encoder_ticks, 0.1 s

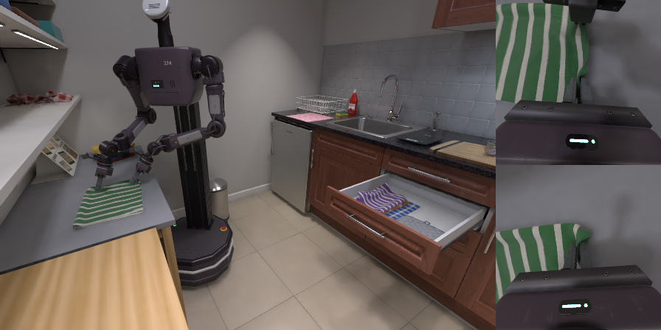R joints -30 3 1 107 26 -55 36, 345 -333 796, 33 -29 -90, -83 -54 -13, 6. L joints 2 6 -82 82 25 -38 1, 255 -203 797, 44 -50 -74, -83 -54 -13, 7. Torso joints 849. Base. Camera 1288 574 1356, -91 -13 -39, -14 99 -2
1704,2079,2055,3270,2341,1426,2459,6,2069,2112,1111,2985,2334,1616,2055,7,849,0,0,2048

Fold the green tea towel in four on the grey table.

1700,2066,2068,3269,2314,1446,2472,7,2073,2110,1108,2979,2343,1614,2047,8,848,0,0,2048
